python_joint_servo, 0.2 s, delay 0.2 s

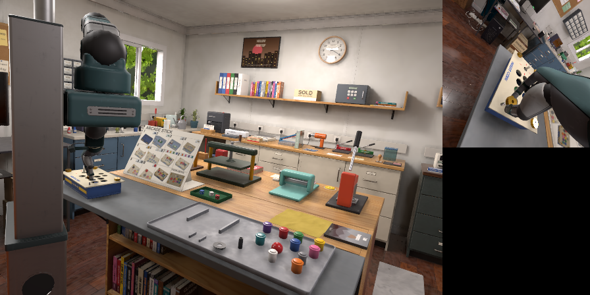R joints -81 64 130 -51 -12, 111 388 100, 13 1 -99, -2 100 1, 8, tips 16 31 125, 16 64 125, 7 45 63. Torso joints 860. Base. Camera -138 -836 452, 58 80 -16, 82 -57 9
arm.servo_j([-1.421, 1.110, 2.262, -0.893, -0.212])
arm.gripper.move(0.008)
arm.move_thumb(0.016, 0.031, 0.125)
arm.move_index(0.016, 0.064, 0.125)
arm.move_middle(0.007, 0.045, 0.063)
torso.move(0.860)
base.move(0.000, 0.000, 0.000)

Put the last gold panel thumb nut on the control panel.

arm.servo_j([-1.425, 1.125, 2.254, -0.900, -0.208])
arm.gripper.move(0.000)
arm.move_thumb(0.018, 0.046, 0.120)
arm.move_index(0.018, 0.048, 0.120)
